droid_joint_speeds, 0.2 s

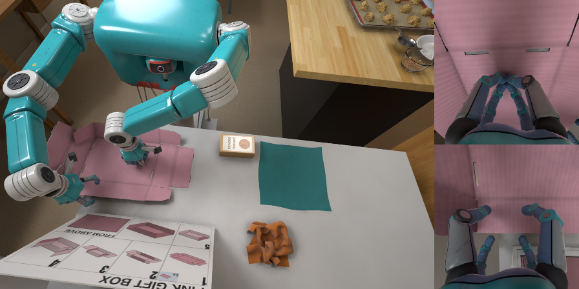R joints 91 26 -67 43 89 -100 -12, 594 -152 794, -17 -1 -98, 67 74 -13, 70, tips 0 -42 123, 41 0 123, 0 42 123, -42 0 123. L joints 116 22 -105 84 -66 63 121, 456 -15 775, 1 0 -100, 71 71 1, 3, tips 0 8 123, 8 0 123, 0 -8 123, -8 0 123. Torso joints 279. Base. Camera 726 267 1488, -47 -1 -88, -12 99 5

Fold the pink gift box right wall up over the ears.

[-0.05, -0.06, 0.00, -0.10, -0.01, 0.02, -0.07, 0.44, 0.000, 0.000, 0.000, 0.000, 0.000, 0.000, 0.000, 0.000, 0.000, 0.000, 0.000, 0.000, 0.00, 0.00, 0.00, 0.00, 0.00, 0.00, 0.00, 0.94, 0.000, -0.006, 0.001, 0.000, 0.000, 0.000, 0.000, 0.000, 0.000, 0.000, 0.000, 0.000, 0.000, 0.000, 0.000, 0.00]
